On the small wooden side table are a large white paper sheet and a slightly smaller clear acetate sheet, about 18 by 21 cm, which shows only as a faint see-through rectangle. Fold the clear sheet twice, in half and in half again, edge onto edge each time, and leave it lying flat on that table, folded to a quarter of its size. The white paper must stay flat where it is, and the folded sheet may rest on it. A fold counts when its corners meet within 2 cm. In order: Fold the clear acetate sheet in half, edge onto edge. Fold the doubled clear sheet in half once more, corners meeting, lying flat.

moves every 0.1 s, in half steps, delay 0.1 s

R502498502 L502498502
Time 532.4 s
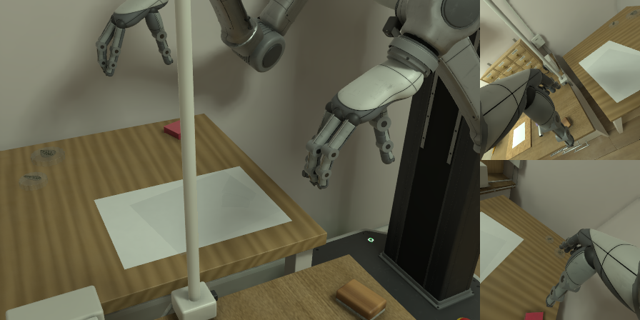C529 R453585498500600500410500457104t509490633i525612635m507613635r489613631e514594560 L540589409500600500590500543104t509510633i525388635m507387635r489387631e621603427

R502492502 L502492502
R502478502e498480500 L502478502e496482499
R502466502e500464500 L500466502e500464500
R502462502e502460502 L502462502e504458502
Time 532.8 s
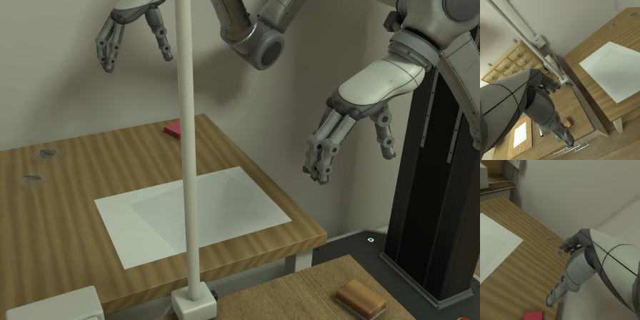C529 R453582498500600500410500457104t509490633i525612635m507613635r489613631e513592560 L540586409500600500590500543104t509510633i525388635m507387635r489387631e620601427

R502472502e502470500 L504472502e502470502
L502486502
hold
hold
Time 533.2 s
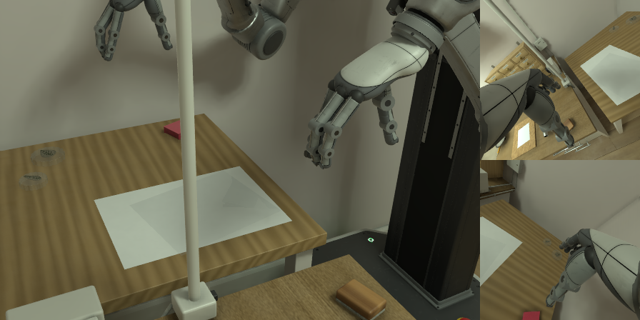C529 R453578498500600500410500457104t509490633i525612635m507613635r489613631e514586560 L540582409500600500590500543104t509510633i525388635m507387635r489387631e621595427

hold
hold
hold
Ri498500500m499491500r500498500
Ri496500500m498468493r499474500
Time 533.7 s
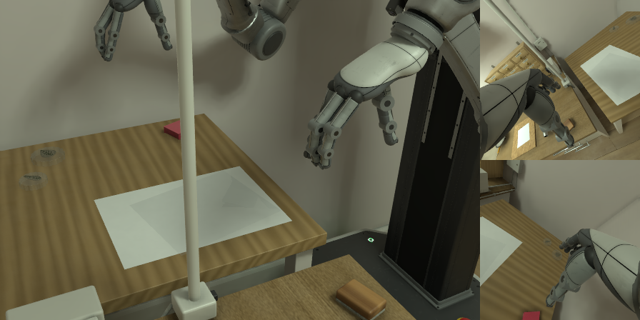C529 R453578498500600500410500457104t509490633i525612635m507613635r489613631e514586560 L540582409500600500590500543104t509510633i525388635m507387635r489387631e621595427

Ri493500500m499444471r499442481
Ri494500499m501449453r500437454
Rm502470455r501462446
Ri498502499r502487464
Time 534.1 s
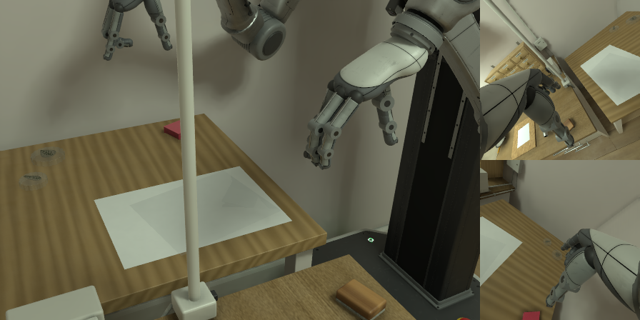C529 R453578498500600500410500457078t509490633i518611635m505556607r488555611e514586560 L540582409500600500590500543104t509510633i525388635m507387635r489387631e621595427

Rm500498490
Rr501500493
R500502498t501504501i500499500 L497500506
R497514479500498498500t501507501i500495501e484492514 L487512523500502498500
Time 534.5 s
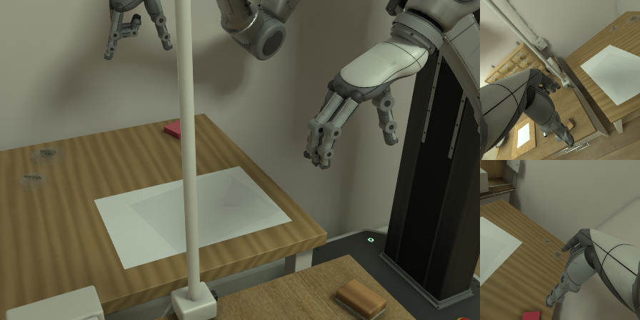C529 R453578498500600500410500457073t509490633i516610635m506547581r490542574e514586560 L540582409500600500590500543104t509510633i525388635m507387635r489387631e621595427

R493530461498496498500t502510501i500493500e476486517 L473526541501506496500
R489548444499494496500t502510500i500494499e474484513 L458540559501508494500
R486558432499494494500t502509500e483486492 L451548570503510492500
R487562428499494494500t502509500i500495499e493490473 L448550574503510492500
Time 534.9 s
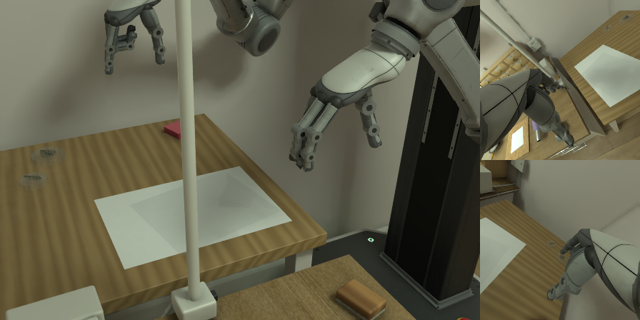C529 R451582492501600500411501455059t510499634i516601637m506547580r490543571e510584562 L536586415502600500591498541104t509510633i525388635m506387635r489387631e618597431

R489564426497492494500t502510500i500493500e487486476 L448552574503510492500
R487564426497492494500t502510500i500490500e478480479 L449554572503512492500
R487564430497492494500t502509500i500489500e481476473 L449556572505514491500
R487566430497490494500t502509500i500489500e477472473 L449558570505516489500
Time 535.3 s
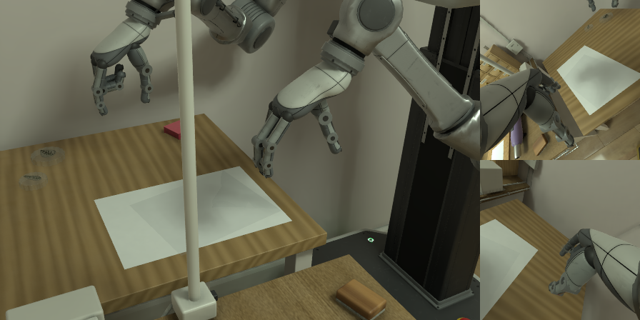C529 R448598475508600501414507450041t512513634i517591636m506547580r490543571e507581557 L523599432510599502594490533104t509510633i525388635m507387635r489387631e611599438

R486570432497488492500t502508500i500490500e475468471 L450562564506518487500
R485574440495488489500t500503499i500495499e472464468 L452566558506520485500
R487574446495486489500t501515497i502483496m501500497r500500497e481468461 L458566547506522485500e461488489
R488566464495486489500t500497500i500498500m501500500r499500500e491476463 L472552527506522485500e470482464
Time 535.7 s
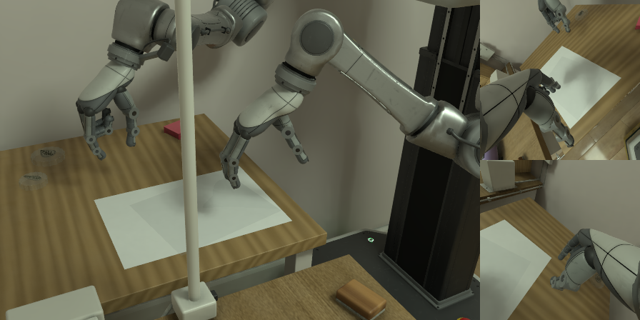C529 R445613460515599501419513443025t514522634i517579635m506547580r490543571e501574551 L512613446521598504596478520104t509510633i525388635m507387635r489387631e602599442

R495552479495488489500t500499501i499502501m500500501r500500501e496484469 L487536504505516489500e480484465
R499528492 L498516498505508495500
R502506498498498500500
hold
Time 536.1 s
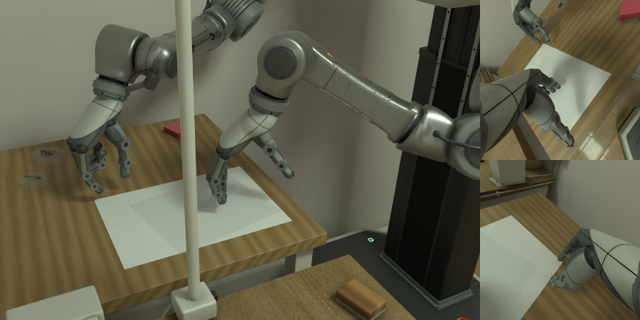C529 R444625454522598501425517436023t514523634i517577635m507547580r489543571e500570545 L508622449531595504595469507104t509510633i525388635m507387635r489387631e598596437

hold
hold
Lt500502500i500497499m500496500r500497499
Lt499512495i501492497m499484496r497484494
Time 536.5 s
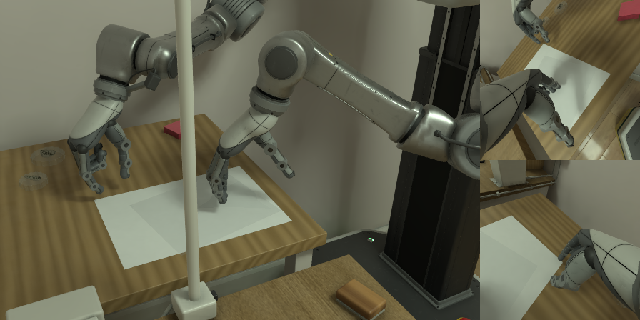C529 R444625454522598500425517436023t514523634i516578635m507547580r490544571e500570545 L509621450530595504595469507104t509510633i525388635m507387635r489387631e598596437

R502498502 Lt498520491i501493497m499484496r496485494
Lt498518491i501493497m498484495r497485493
Li500493496m499484493r498486492
Li500491495m499485492
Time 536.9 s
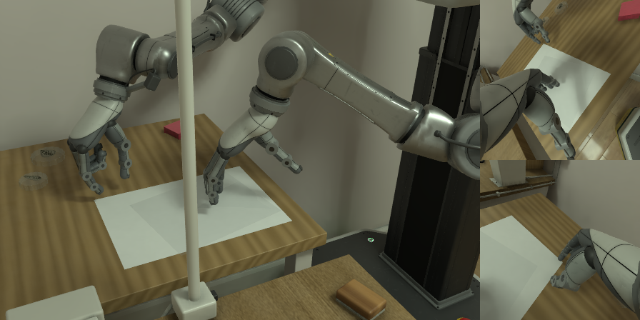C529 R444625454521598500425517436023t514523634i516578635m507547580r490544571e500570545 L509621449530595504595469507104t507527625i526380632m505370631r485371625e598596437

Li501491495m500485491r499492496
Li501488493m500489494r500495498
Li501489493m500492496r500496498
Li501491493m500494497
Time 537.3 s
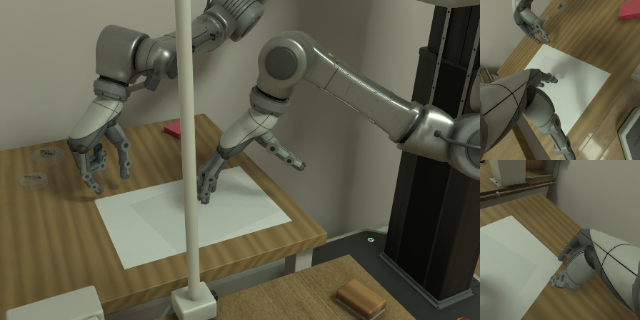C529 R444625454521598500425517436023t514523634i516578635m507547580r490544571e500570545 L509621449530595504595469507104t506532623i526370626m505353622r484359619e598596437

Li501493495m500494497
Lm500495497
Lm500495496
Lm500495496
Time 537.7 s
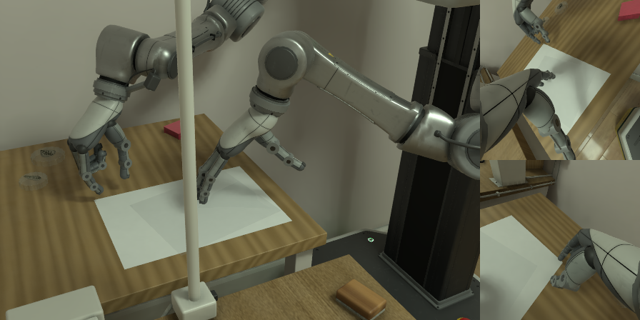C529 R444625454521598500425517436023t514523634i516578635m507547580r490544571e500570545 L509621449530595504595469507104t506532623i528357617m505343617r484356617e598596437

Lm500495496
Lm500496497
L502498502m500497497
Lm500498498
hold
L502498502
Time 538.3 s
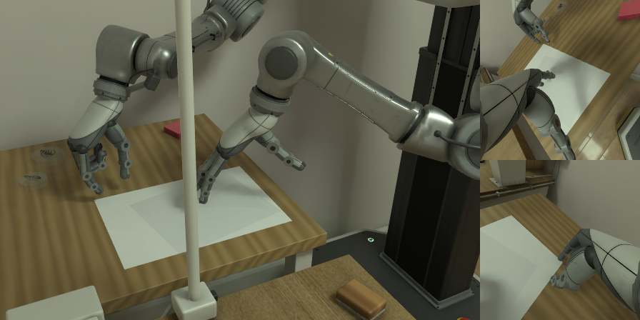C529 R444625454521598500425517436023t514523634i516578635m507547580r490544571e500570545 L509621450530595504595469507104t506532623i528357617m505335610r484356617e598596437

hold
R504504502 L502506502
R506514503 L505522505
R506524503 L507530505
R503530504 L504528502
R501526504 L504524501
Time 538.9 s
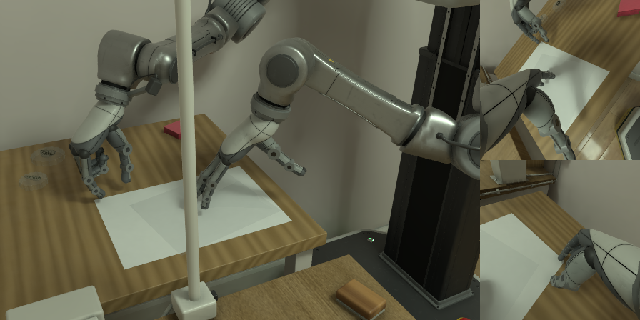C529 R444628454522598500425517436023t514523634i516578635m507547580r490544571e501571545 L509625450531595504595469507104t506532623i528357617m505335610r484356617e600597438

R502512502 L508522501
L508516501
Lr500501501
Ri499502501
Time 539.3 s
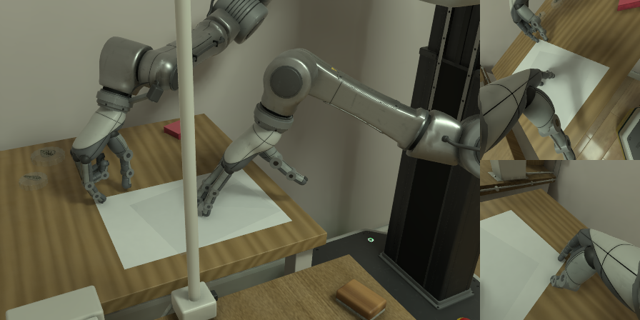C529 R444630455521598500425516436022t514523634i517576635m507547580r490544571e502571544 L510629450529596504595471507104t506532623i528356616m505334609r484355616e603598438

hold
Ri499503501
R503508504 L510506501501504494500
R503504504i499504501 L526506501501512494500
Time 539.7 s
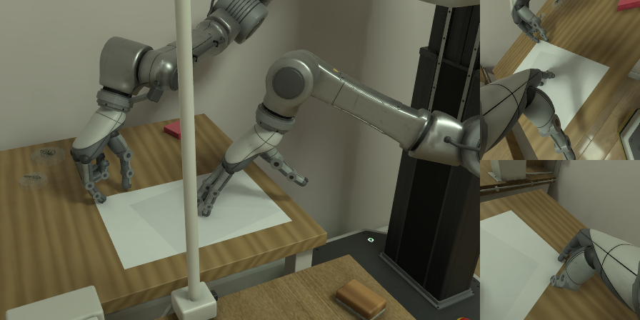C529 R444630454520598500425515436022t514523634i516576635m507547580r490544571e502571544 L510629450528596504596472507104t506532623i528356616m505334609r484354616e603598438

L542504501501520494500
L558502503501526494500
R503504504i499505501 L566502502501530494500
L566500504501532494500
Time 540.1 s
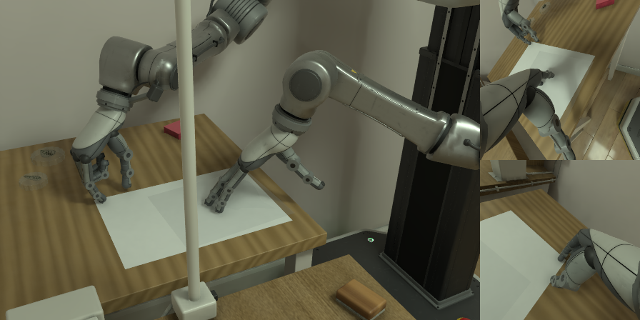C529 R444630455521598500425516436022t514523634i516576636m507547580r490544571e502572544 L519629450528596499596472493104t506532623i527354615m504333609r484353615e610598435

R502504502 L558500503501530494500
Ri499505500 L548500502501526494500
L534500502501518494500
hold
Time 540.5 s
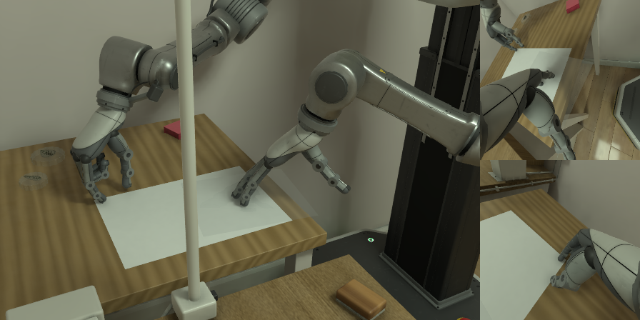C529 R444630455521598500425516436023t514523634i516577635m507547580r490544571e502571544 L530629450528596493592471474104t506532623i527355616m504334609r484354616e620596429

L506502501
hold
Ri499506501
R501496504t501504500i500499500 L504498502
R501484504t501505500i500496500 L504492502
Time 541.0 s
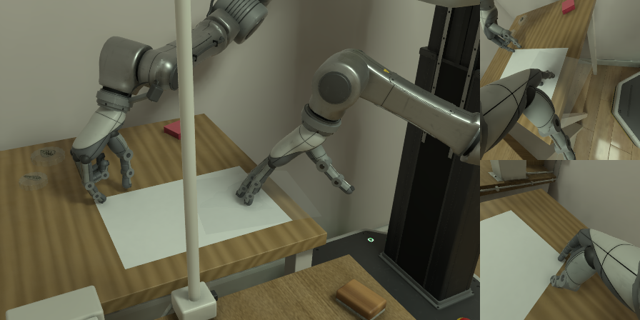C529 R444630455521598500425516436023t514523634i516577635m507547580r490544571e502571544 L531629450529596493592471472104t506532623i528356616m504334609r484354616e621595428

R510460499497500506500t500504499 L502484502
R525428495488502519500t501514497i502485497m500500498r500500498e501518540 L500480500
R545416498482508528500t500501500i500499500m500499500r499500500e515536556 L497478492500508500500
R566420504478510529500t500505499i501494499m500500499r500500499e535548555 L489476474500522500500
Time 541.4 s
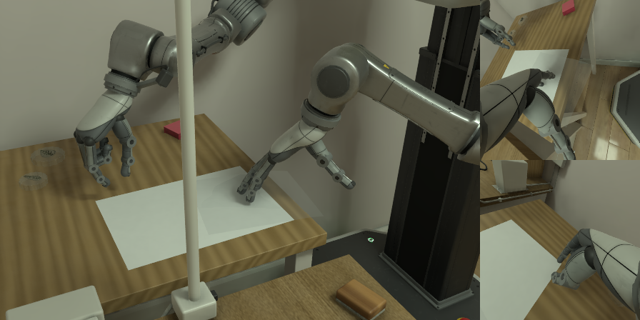C529 R447619454512599495423506436008t516534633i517567634m507547579r490544571e502573549 L531626450530595493591469472104t506532623i528357617m504334610r484356617e620595428

R583434511478514529500t499495501i499505501m500500501r500500501e552556549 L480478453500532500500
R595446514478516527500e559554546 L468482437500534500500
R605460517481516526500t499496501e570556539 L461486426500534500500
R610470520481516526500e578554534 L456490422500534500500
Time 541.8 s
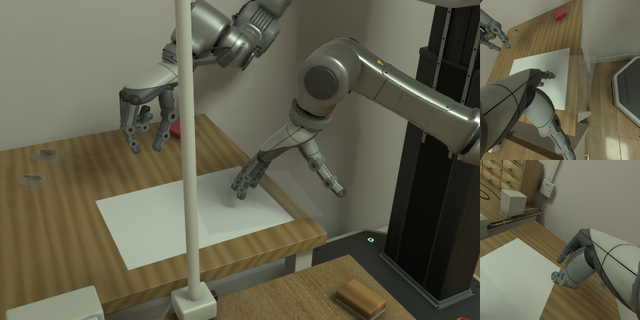C529 R461607455492598481419482444012t515531633i517570635m507547580r489543571e512585561 L527622441528595487583469454104t506532623i528357617m505334610r484356617e615590417

R614478523481516526500e566544537 L453496424500534500500
R616486521481514526500e568538535 L455502428500534500500
R616498523481514526500e581538530 L457508438500534502500
R618504521481514526500e591536528 L464514451498534502500
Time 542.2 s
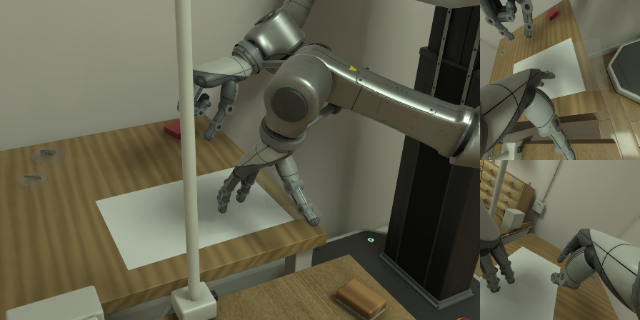C529 R486602459468589468419457460014t515529634i517571635m507547580r489544571e527595568 L516622422523595480566469432104t506532623i528357617m505334610r484356617e605580406

R618512521480512528500e587532527 L478520469498526502500
R615520519482510528500e579524526 L489522489
R613530518482508530500e567518527 L500522498
R611538518482506532500e554510523 L504518499500500500500
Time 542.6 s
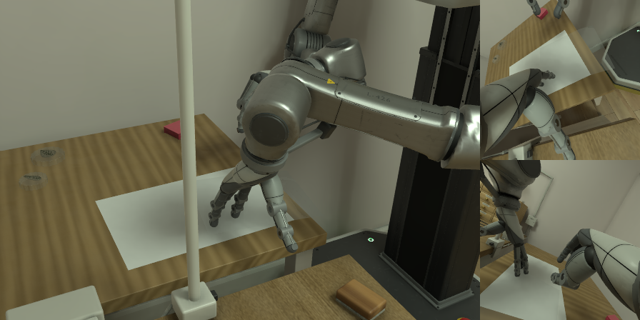C529 R510604463448576461427436474014t515529634i517571635m507547580r489544571e546602574 L511627416520595476556469423104t506532623i528357617m505334610r484356617e599576403

R605548517482502534500e538508515 L504514499
R595556516482500534500e528504506
R583564515484496534500
R567568513486494534500
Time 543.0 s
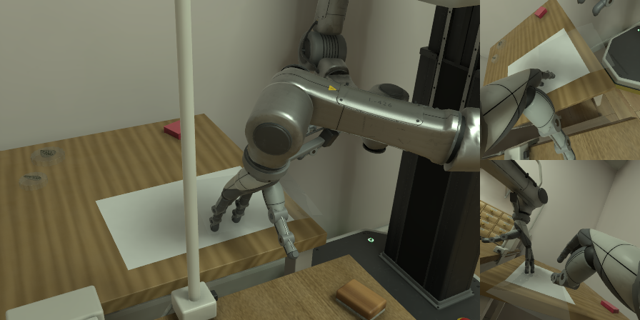C529 R528612466432557454443419484014t515529634i517571635m507547580r489544571e555603577 L512629416519595477556470422104t506532623i528357617m505334610r484355617e600577404

R551572514486494534500
R536572515488492535500e512502471
R523564513490492531500
R509550511493492527500
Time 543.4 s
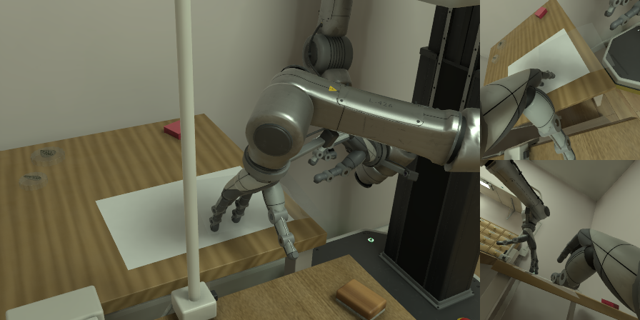C529 R540628469422530445470405492014t515529634i517571635m507547580r489544571e558604573 L511629416518596477556471422104t506532623i528357617m505334610r485355617e600577404

R501530508494494517500
hold
hold
R502500502502500500500
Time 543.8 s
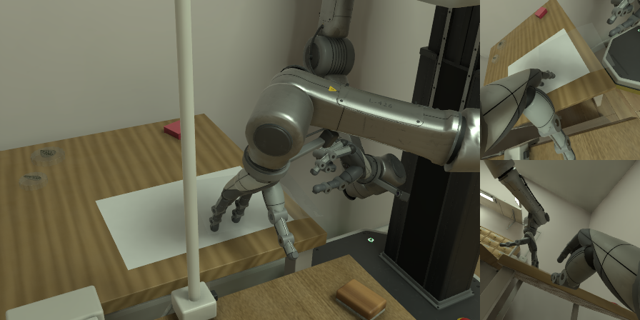C529 R540633470421519442480402495014t515529634i517571635m507547580r489544571e558603568 L511629416518596477556471422104t506532623i528357617m505334610r485355617e600577404

R500500502
hold
hold
R485500490t500502500
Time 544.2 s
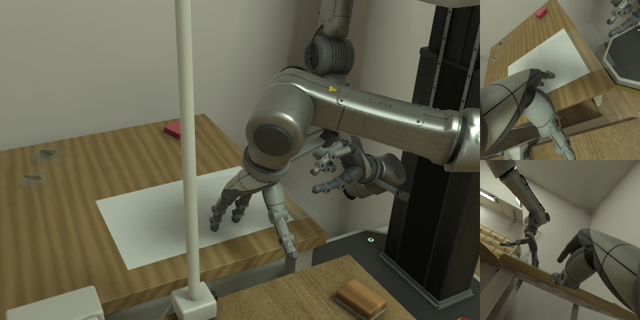C529 R540633470421519442480402494014t515529634i517571635m507547580r489544571e558603568 L511629416518596477556471422104t506532623i528357617m505334610r485355617e600577404

R468500480
R461500475t501509498i501493498m500500498r500500498
R463500475t500501500i499499500m500500501r500499500
R468500480t500505499i500497499m500500499r500500499
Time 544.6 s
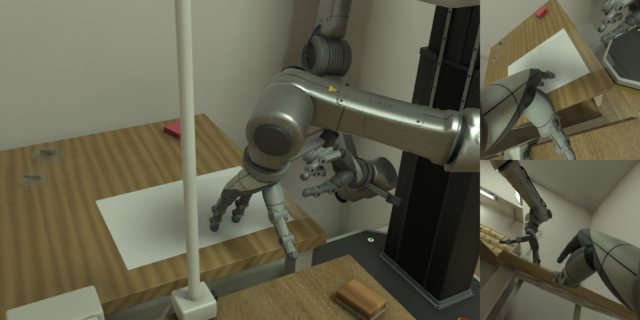C529 R534633465421519442481402494008t516534633i517568634m507547579r489544570e555603565 L511629416518596477556471422104t506532623i528357617m505334610r485355617e600577404

R478500485500498500500t499496501i499504501m500500501r500500501
R489498493t499500500i500500501
R496498499t500506499i501494499m500500498r500500499
Rt500498501i500500501m500500501r500500501
